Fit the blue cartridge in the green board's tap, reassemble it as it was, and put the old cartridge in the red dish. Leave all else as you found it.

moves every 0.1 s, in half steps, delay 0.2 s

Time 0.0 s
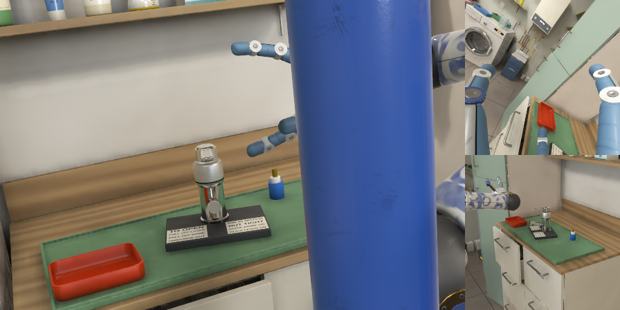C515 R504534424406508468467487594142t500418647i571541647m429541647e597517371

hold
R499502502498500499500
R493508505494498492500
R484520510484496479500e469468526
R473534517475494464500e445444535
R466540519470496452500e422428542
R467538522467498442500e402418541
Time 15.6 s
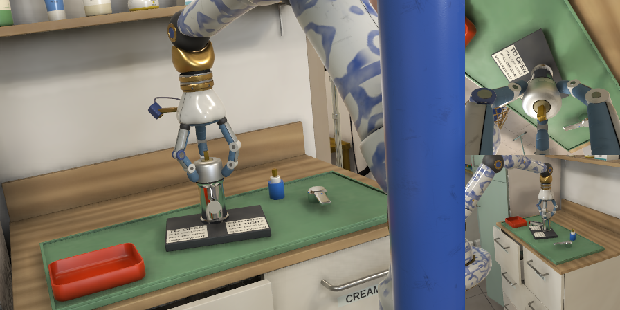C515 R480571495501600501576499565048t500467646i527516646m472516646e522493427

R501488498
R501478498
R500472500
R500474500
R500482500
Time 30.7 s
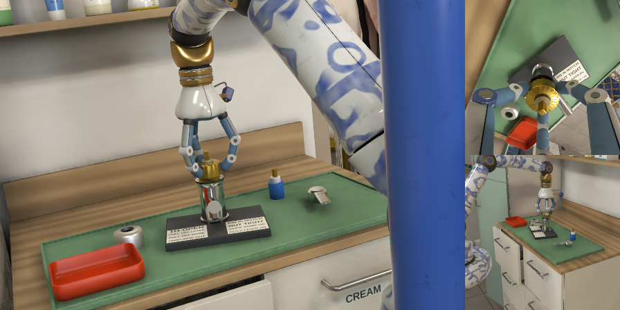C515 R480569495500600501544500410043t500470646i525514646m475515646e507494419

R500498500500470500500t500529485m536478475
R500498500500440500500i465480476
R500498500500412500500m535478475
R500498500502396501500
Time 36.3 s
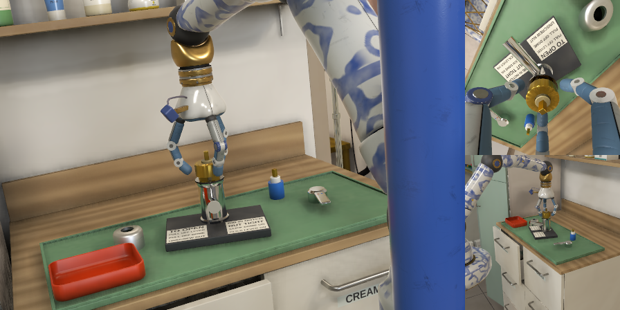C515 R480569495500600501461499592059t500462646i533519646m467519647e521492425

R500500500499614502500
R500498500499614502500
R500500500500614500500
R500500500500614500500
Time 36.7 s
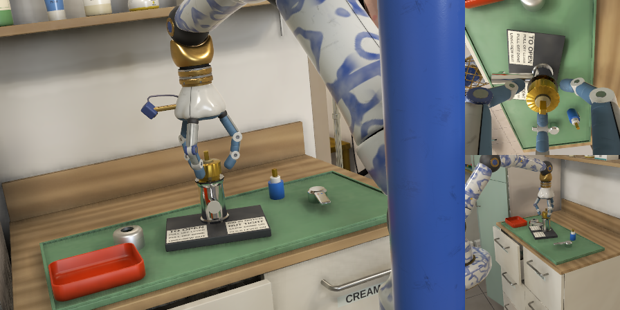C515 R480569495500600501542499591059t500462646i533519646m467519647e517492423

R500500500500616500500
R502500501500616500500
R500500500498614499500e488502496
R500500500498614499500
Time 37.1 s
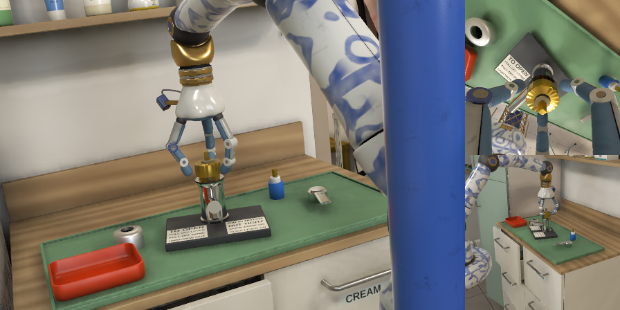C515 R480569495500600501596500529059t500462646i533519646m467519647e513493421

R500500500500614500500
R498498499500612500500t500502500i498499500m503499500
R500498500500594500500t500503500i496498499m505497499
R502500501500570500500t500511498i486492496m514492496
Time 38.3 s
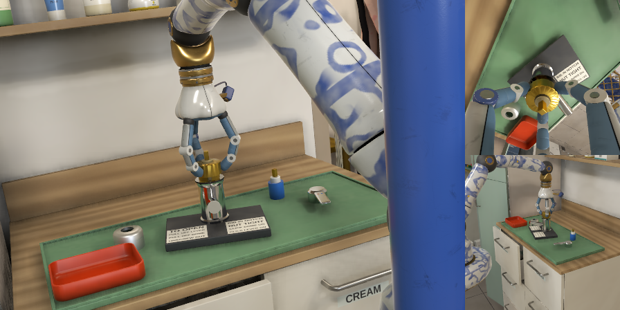C515 R480569495500600501544501410042t500471646i525514646m475515646e508494419

R500498500500440500500t500526487
R500498500500412500500i467481479
R500498500501396498500m533479478
R500498500502388501500
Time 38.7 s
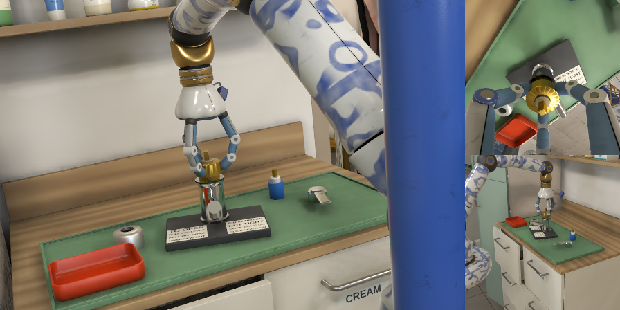C515 R480569495500600500563500422041t500472645i525514645m475515645e508494419

R500498500502384501500
R500498500500386500500
R500498500500386500500
R501498498500384500500
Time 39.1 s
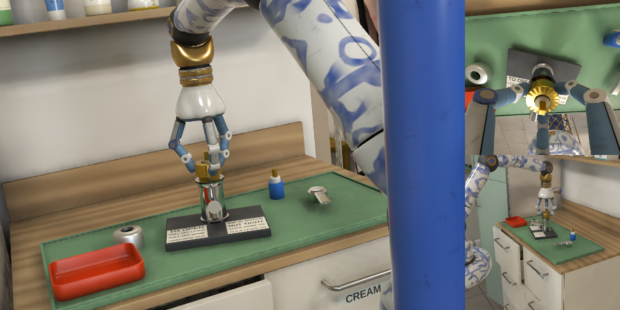C515 R480569495500600501599500490041t500472645i524514645m475515645e512493421

R501498498502384501500
R501498498500386500500
R501498498500386500500
R501498498500386500500
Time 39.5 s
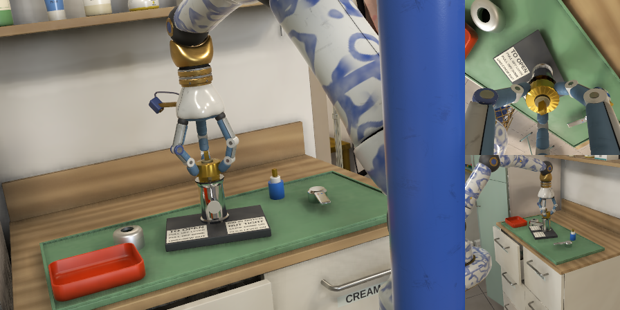C515 R480569495501600501574499567041t500472645i524514645m475515645e516492423

R501498498500386500500
R500498500500384500500
R500498500500384500500
R503498500500386500500
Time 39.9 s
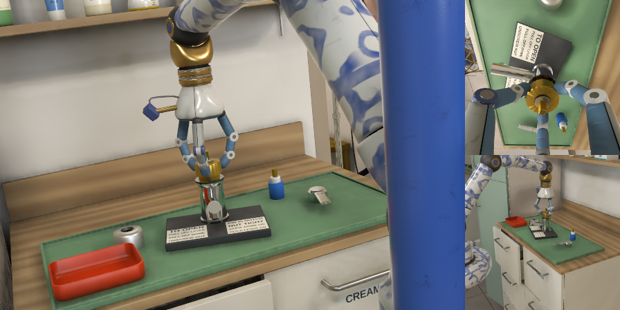C515 R480569495501600501500499600041t500472645i524514645m475515645e519492424

R501498498500386500500
R500498500500386500500
R502498501498386499500
R500498500498386499500
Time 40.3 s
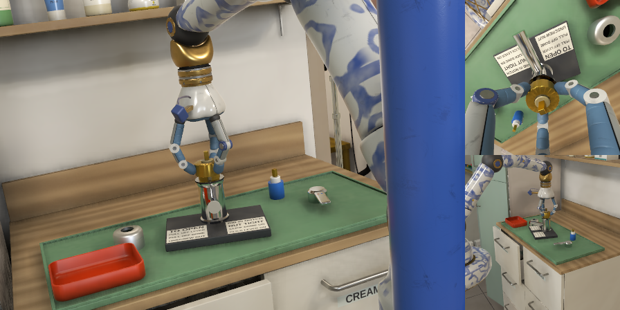C515 R480569495501600501426500567041t500472645i524514645m475515645e523492426

R500498500500386500500
R502498501500386500500
R500498500500384500500
R500498500500384500500t500525488
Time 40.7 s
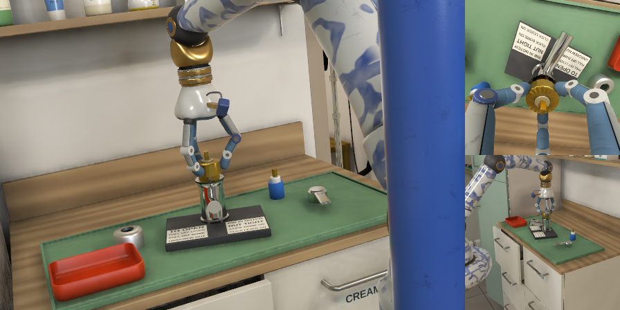C515 R480569495501600501400501490041t500472645i524514645m475515645e526493429

R500500500500386500500
R500500500500386500500e522510518
R500498500500386500500
R500498500500386500500
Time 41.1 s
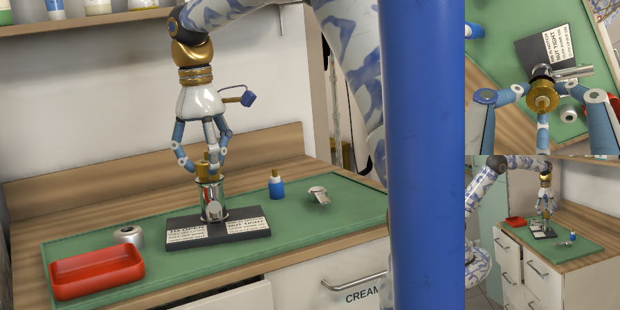C515 R480569495500600501441501419041t500472645i524514645m475515645e530494431

R500500500500388500500
R500500500500402500500
R501498498500422500500t500528486i465480476m536478475
R501494498500454500500t500529485i464479474m537477473
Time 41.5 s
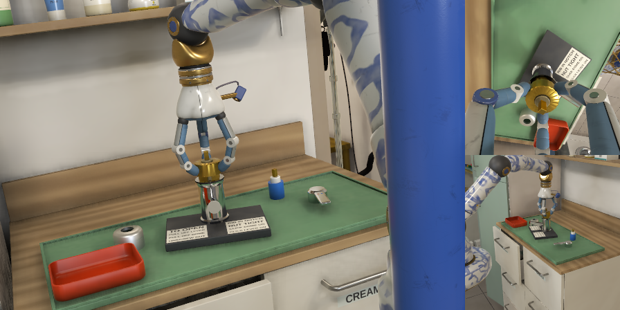C515 R480569495500600501519501402041t500471645i524514645m475515645e534496434

R501488498t500530485
Ri464479474
hold
R501488498500500500500
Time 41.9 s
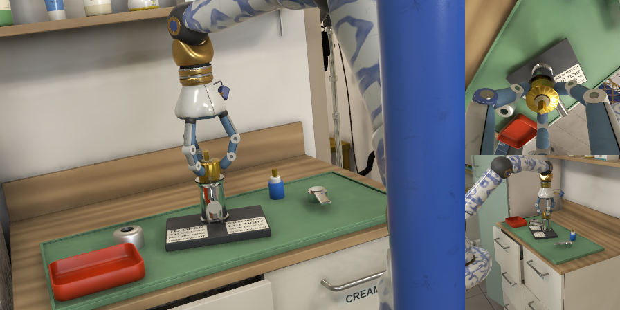C515 R480569495500600501554500416041t500471645i524514645m475515645e535497436

hold
hold
R500494500t500523489i471483482m530482481
R500498500t500508497i489494496m511493496
R500498500t500499500i500500501m500500501
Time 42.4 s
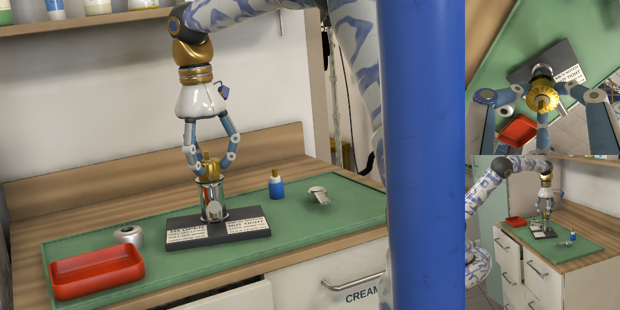C515 R480569495500600500554500416041t500471645i524513645m475515645e535497436

R500498500500504500500t500499500i501500500m499500500
R500500500500530500500t500498500i501501500m499501500
R500500500500560500500t500498500i501501499m499500499
R498500499500586500500t500495500i505503499m495502499
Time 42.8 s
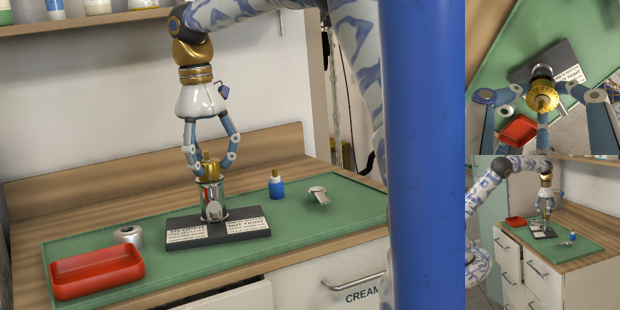C515 R480568495500600501553500415045t500469646i526515646m473516647e535497436

R500500500500604500500t500495501i506504500m494502500
R500500500500614500500t500496501i506504501
R500500500500614500500t500497501i503502501
R500500500498614499500
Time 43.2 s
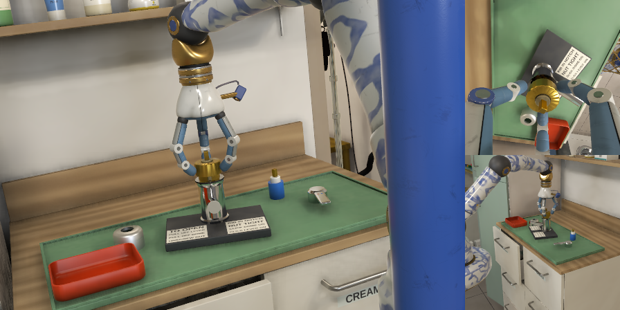C515 R480569495500600501498501400053t500465646i530517646m470518646e533495433

R500498500498616499500
R500500500500614500500
R500500500500614500500
R500500500500614500500
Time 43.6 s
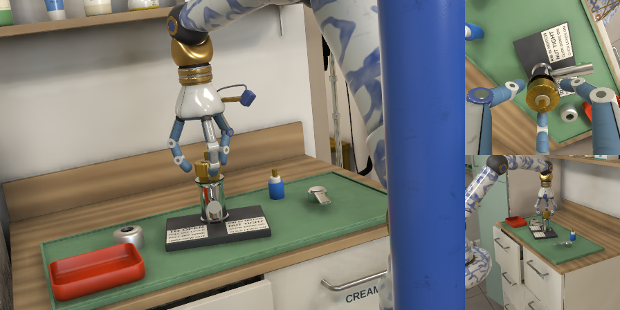C515 R480568495500600500424501435060t500462647i533519646m467519646e529494431

R500498500500614500500
R500498500500614500500
R500500500500614500500
R500500500500614500500
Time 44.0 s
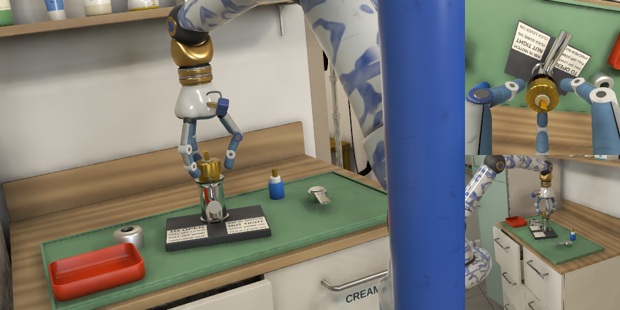C515 R480569495500600501401500512060t500462647i533519646m467519646e525493428

R500500500499612502500t500503500i498499500m502499500
R500500500499598502500t500503499i496498499m503498499
R500500500500578500500t500511497i487493496m513493497
R500498500500548500500t500504500i497498500m503499500
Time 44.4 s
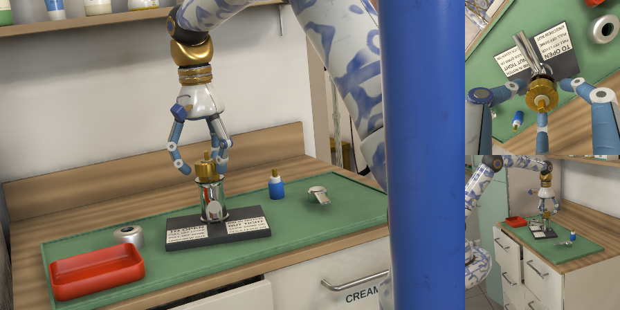C515 R480569495500600501442499581059t500463647i533519646m467519646e521492426

Rt500503501i498499501m502499501
R500500500500480500500t500504499i495497499m505497499
R500500500500446500500t500518493i477487490m523487490
R500500500500416500500t500530485i464480477m536479477
